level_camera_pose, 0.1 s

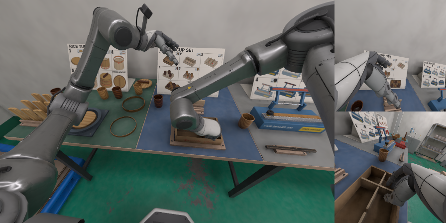R 176 449 325, 10 95 29, 99 -7 -11, 24, tips 15 29 134, 26 70 136, 7 70 135, -11 44 66. L 34 164 514, 80 59 8, 1 11 -99, 104, tips 9 10 133, 25 -112 135, 7 -113 135, -11 -113 131. Base. Head 6 43. Camera 496, 0 69 72, 100 0 0
R544612331510595529599493489024t500500500i500500500m500500500r500500500 L509541378580559508501511401104t500500500i500500500m500500500r500500500 B500500500 E500500

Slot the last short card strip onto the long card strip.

R544606332509595529599493490031t499497500i500503500m500503500r500500505
